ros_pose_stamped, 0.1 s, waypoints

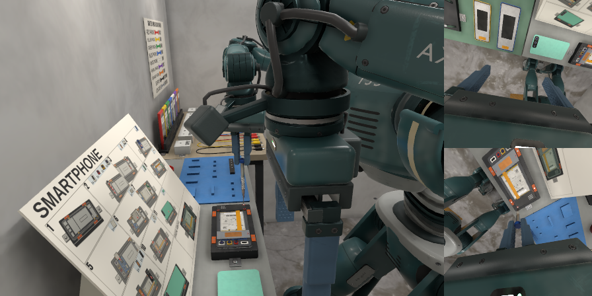R 327 -99 971, 0 0 -100, 95 -30 0, 13. L 300 315 1051, 0 0 -100, 0 -100 0, 110. Base. Camera 368 562 1248, 1 -94 -35, -100 1 -5
right_pose: {position: {x: 0.3265, y: -0.0987, z: 0.9713}, orientation: {x: -0.807, y: -0.591, z: 0.002, w: 0.000}}
right_gripper: {position: 0.0128}
left_pose: {position: {x: 0.3004, y: 0.3152, z: 1.0511}, orientation: {x: 1.000, y: 0.000, z: 0.000, w: 0.000}}
left_gripper: {position: 0.1100}
base: {forward: 0.0000, left: 0.0000, turn_left: 0.000}

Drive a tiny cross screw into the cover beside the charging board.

right_pose: {position: {x: 0.3252, y: -0.0981, z: 0.9662}, orientation: {x: -0.892, y: -0.452, z: 0.003, w: 0.000}}
right_gripper: {position: 0.0002}
left_pose: {position: {x: 0.3008, y: 0.3144, z: 1.0518}, orientation: {x: 1.000, y: 0.000, z: 0.000, w: 0.000}}
base: {forward: 0.0003, left: -0.0003, turn_left: 0.000}
